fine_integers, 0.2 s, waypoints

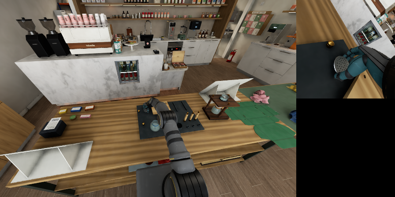R 695 64 827, 1 0 -100, 92 39 1, 52, tips 13 4 105, 20 69 105, 6 69 105. Base. Head -9 41. Camera 24 146 1571, 74 -11 -66, -15 -99 0
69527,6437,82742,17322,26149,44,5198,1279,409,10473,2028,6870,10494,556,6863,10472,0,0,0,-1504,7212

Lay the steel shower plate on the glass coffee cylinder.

69557,6488,84818,17322,26145,50,3713,1360,1796,10370,1914,5989,10399,552,6196,10367,2,16,0,-1483,7209
